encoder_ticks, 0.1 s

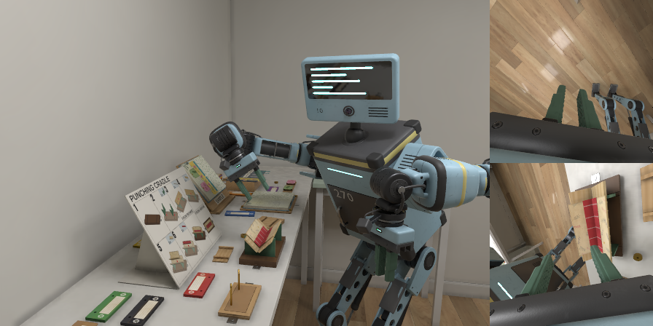R joints 131 26 -86 78 131 -94 13, 499 -67 214, -38 39 -84, 59 -59 -54, 60. L joints -22 113 54 95 104 -90 14, 490 451 139, 0 0 -100, -17 -99 0, 20. Torso joints 380. Base. Camera 1199 1001 562, -51 -84 -19, -85 52 -1
3537,2346,1065,2937,3543,977,2193,60,1796,3333,2666,3134,3237,1028,2209,20,380,0,0,2048

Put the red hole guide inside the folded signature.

done
